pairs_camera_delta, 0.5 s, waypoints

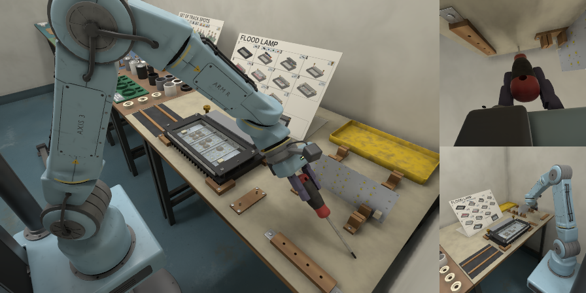R 180 99 508, 50 86 -1, 74 -43 51, 32. Base. Camera 499, -3 -79 -61

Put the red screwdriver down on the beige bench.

position x=-15 y=+38 z=+56 rotation rx=+0.6 ry=-0.5 rz=+0.5 grip=-7 | base forward=+0 left=+0 turn_left=+0.0
